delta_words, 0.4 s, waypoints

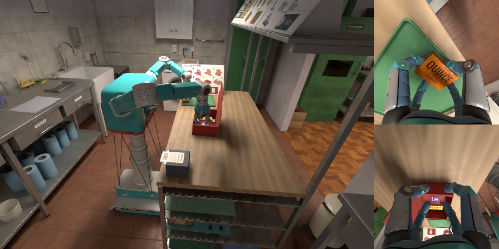R 101 511 889, 10 97 24, -63 -12 76, 43, tips 0 -28 124, 28 0 123, 0 28 123, -28 0 123. L 6 664 1533, 0 100 0, -100 0 -2, 45, tips 0 29 122, 38 0 123, 0 -29 122, -39 0 123. Base. Camera 688, 1 52 85, 100 -3 0

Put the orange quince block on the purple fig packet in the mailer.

R right 0 open 1t500500500i501500500m500500500r500500500 L right 12 up 66 near 21 ccw 1 close 15t500489496i473500491m500518493r527500492 B500500500
